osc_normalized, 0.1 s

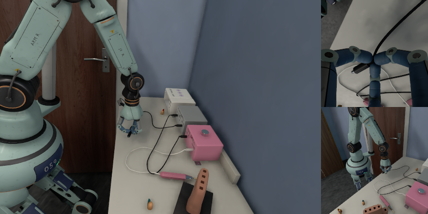R 301 190 48, 3 1 -100, 90 44 3, 4, tips 0 -12 132, 7 4 131, -8 6 131. Base. Camera 499 -450 554, -11 87 -47, 97 19 12

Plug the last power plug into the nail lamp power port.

[-0.003, 0.073, 0.019, -0.008, -0.034, 0.100, 0.97, 0.000, 0.000, 0.000, 0.000, 0.000, 0.000, 0.000, 0.000, 0.000, 0.000, 0.000, 0.000]
